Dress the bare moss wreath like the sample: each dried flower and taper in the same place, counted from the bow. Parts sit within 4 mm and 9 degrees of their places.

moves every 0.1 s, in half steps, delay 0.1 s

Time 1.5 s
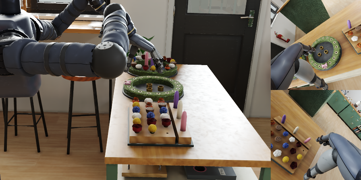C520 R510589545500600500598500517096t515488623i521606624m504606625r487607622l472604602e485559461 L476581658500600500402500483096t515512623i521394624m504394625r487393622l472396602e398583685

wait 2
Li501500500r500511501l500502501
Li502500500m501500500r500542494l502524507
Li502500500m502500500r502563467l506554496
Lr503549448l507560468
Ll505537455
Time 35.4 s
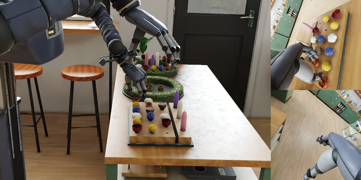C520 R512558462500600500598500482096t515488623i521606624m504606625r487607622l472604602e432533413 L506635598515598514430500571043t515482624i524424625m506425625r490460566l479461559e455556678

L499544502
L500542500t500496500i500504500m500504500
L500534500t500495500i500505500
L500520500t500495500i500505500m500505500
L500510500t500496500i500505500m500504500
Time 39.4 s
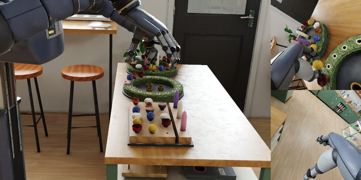C520 R512558463500600500598500482096t515488623i521606624m504606625r487607622l472604602e432533413 L525633712481598509456500410026t515474625i524434625m507433625r490457556l479458551e452545681

hold
L503506499
L505514499
L504524498t502491498m499503499r500500499
L501528498
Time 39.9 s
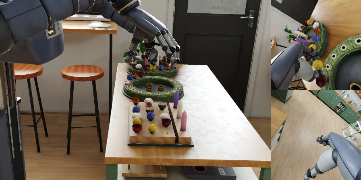C520 R512558463500600500598500482096t515488623i521606624m504606625r487607622l472604602e432533413 L526635712481598509456500410026t515474625i524434625m507433625r490457556l479458551e453546681

L498532499
L497534501t501494499i499504499m500502500
L497528501t500498500i500502500m500501500
L499516502t500501500i500499500m500499500
L500508500t500502500i500498500m500498500
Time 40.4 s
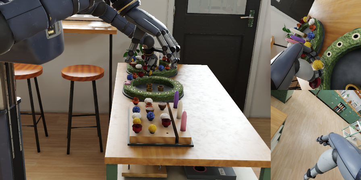C520 R512558463500600500598500482096t515488623i521606624m504606625r487607622l472604602e432533413 L525643713481598509456500410027t515475625i524433626m506433625r490457556l479458551e455551680

Lt500503500i500497500m500496500
Lt500504500i500496500m500495500
Lt500506500i500493500m500494500r500500503l500500503
Lr500501504l500501503
Lr500502507l501502506
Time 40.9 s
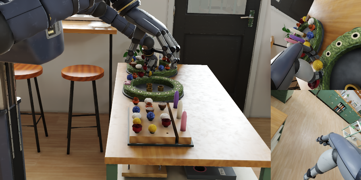C520 R512558462500600500598500482096t515488623i521606624m504606625r487607622l472604602e432533413 L525643712481598509456500410039t515480625i524426626m506426625r490457558l478459553e455552679

Lr500501504l500502504
L500496500r500499503l500500503
L500480500r500500502l500500502
L499462497
L502442485500504500500
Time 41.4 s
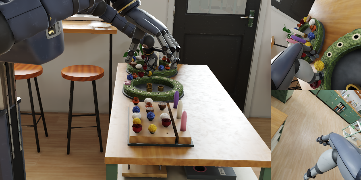C520 R512558463500600500598500482096t515488623i521606624m504606625r487607622l472604602e432533413 L525640712481598510456500410043t515482625i524424626m506425625r490459564l479460558e455551680

L502430469500510500500r500501501l500500501
L504426439500520500500
L506430413499528502500t500502500i500498500m500497500r500501501
L508444393499538502500
L508458381500548500500i500498500
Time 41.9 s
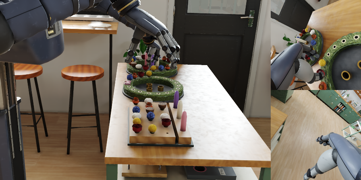C520 R512558462500600500598500482096t515488623i521606624m504606625r487607622l472604602e432533413 L527621694484598513438500422046t515483625i524423626m506423625r490460566l478461559e448538683

L508472377500554500500
L508482377497558501500
L507488379497560501500
L507492383499558502500
L506494385500558500500
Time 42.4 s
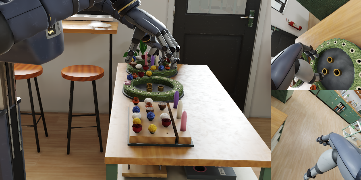C520 R512558462500600500598500482096t515488623i521606624m504606625r487607622l472604602e432533413 L529616665492598519408500460047t515484625i524422626m506422625r490460566l478461559e446536684

L508496386498560499500
L506498385497560501500
L507500383499558502500
L509504380500558500500
L508512377498556499500e545542480
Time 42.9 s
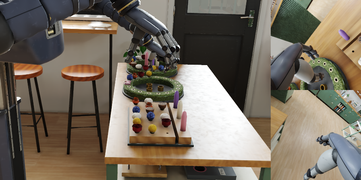C520 R512558463500600500598500482096t515488623i521606624m504606625r487607622l472604602e432533413 L532615633502598521401500514047t515484625i524422626m506422625r490460566l478461559e451542682

L507524379498552499500
L509536384500548500500
L505554401500538500500
L505562421498526499500
L503560453498514499500
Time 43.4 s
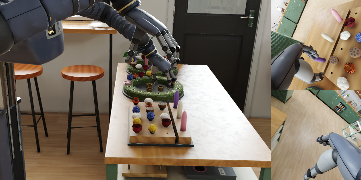C520 R512558462500600500598500482096t515488623i521606624m504606625r487607622l472604602e432533413 L535625603511598518416500554047t515484625i524422626m506422625r490460566l478461559e464557674

L502548478500506500500
L500528493
hold
hold
hold
hold
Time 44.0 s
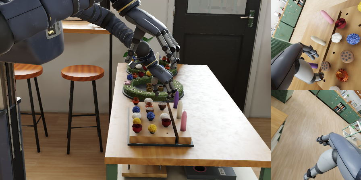C520 R512558462500600500598500482096t515488623i521606624m504606625r487607622l472604602e432533413 L535634598512598517418500558047t515484625i524422626m506422625r490460566l478461559e468564670

L499516502
L497534501
L497544501
L499542502t500495500i500505500m500504500
L500532500t500494500i500506500m500505500
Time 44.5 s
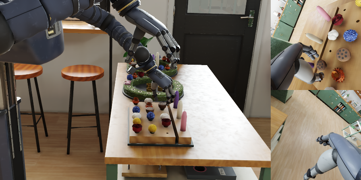C520 R512558462500600500598500482096t515488623i521606624m504606625r487607622l472604602e432533413 L535641599512598517418500558047t515484625i524422626m506422625r490460566l478461559e467567669

L500520500t500494500i500506500m500505500
Lt500495500i500506500m500505500
L500502500t500495500i500506500m500505500
Lt500495500i500506500m500505500
Lt500500499i500501499m500505500
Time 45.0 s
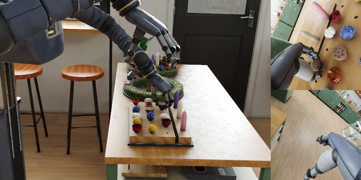C520 R512558462500600500598500482096t515488623i521606624m504606625r487607622l472604602e432533413 L535645599512598517418500558031t515477625i524431626m506430625r490460566l478461559e467569668

Lt500496499i499503499m500501500
Lt501491498i499505499m500501499r500500499l501500499
L500498500t501488498i499506499m500502499r500500497l501500497
L500484500m500503499
L500466500r500500497l501500497
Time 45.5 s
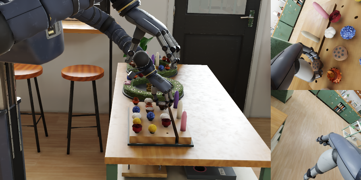C520 R512558462500600500598500482096t515488623i521606624m504606625r487607622l472604602e432533413 L535644598512598517418500558029t515475624i524432626m506431625r490460564l479460557e467569668

L501452503m500504499r500500497
L499442509r500500497l500500498
L499432530499494502500
L498428555499486502500r500500497l500500498
L499432583500478500500
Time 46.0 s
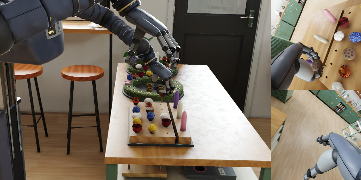C520 R512558462500600500598500482096t515488623i521606624m504606625r487607622l472604602e432533413 L535629603511598517417500555029t515475625i524432626m506432625r491460560l479460554e466562672

L502440606500470500500r499499498l500499498
L504454619500464500500
L505468624500460500500
L505480629500454500500r500499499l500499499
L507486630500450500500
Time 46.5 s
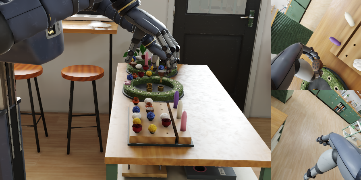C520 R512558463500600500598500482096t515488623i521606624m504606625r487607622l472604602e432533413 L535616633506598520404500526029t515475625i524432626m506432625r490460557l479459552e453545681

L507490630500450500500
L506494631502450501500r500498499
L504496630502450501500
L507498630500450500500
L507504630500450500500
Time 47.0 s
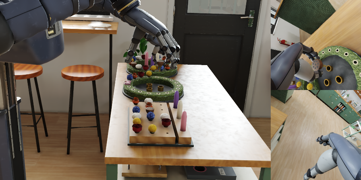C520 R512558462500600500598500482096t515488623i521606624m504606625r487607622l472604602e432533413 L536614668496598520402500479029t515475625i524432626m506432625r490457556l478459551e446535684

L504510630502454501500
L505522629503458499500
L505536621503462499500
L504554603502472501500
L503564581500480500500
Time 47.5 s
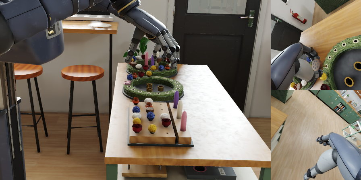C520 R512558462500600500598500482096t515488623i521606624m504606625r487607622l472604602e432533413 L536620702488598517418500443029t515475625i524432626m506432625r490457556l478459551e448538683

L503562550501488498500
L501550522
L500528504e512512496
L500510500e508500498
hold
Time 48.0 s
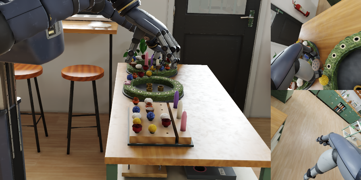C520 R512558463500600500598500482096t515488623i521606624m504606625r487607622l472604602e432533413 L537633712487598516422500437029t515475625i524432626m506432625r490457556l478459551e453547681

hold
L500508500
L500516500
L498522499
L498526499
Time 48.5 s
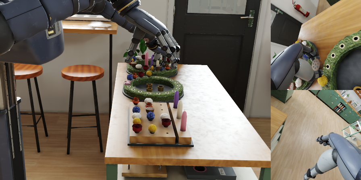C520 R512558463500600500598500482096t515488623i521606624m504606625r487607622l472604602e432533413 L537635712487598516422500437029t515475625i524432626m506432625r490457556l478459551e454547681

L500532500
L500534500t500493499i500505499m500503499
L500526500t500498500i500502500m500501500
L500518500t500501500i500499500m500499500
Lt500502500i500497500m500498500
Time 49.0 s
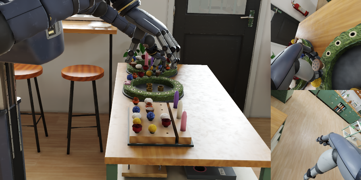C520 R512558463500600500598500482096t515488623i521606624m504606625r487607622l472604602e432533413 L537643712487598516422500437030t515477625i524432626m506431626r490457556l478459551e456552679

Lt500503500i500496500m500496500
Lt500504500i500496500m500495500
Lt500507500i499492500m500493500r500500503l500501501
Lr500501504l500502505
Lt500503500r500502507l500501504
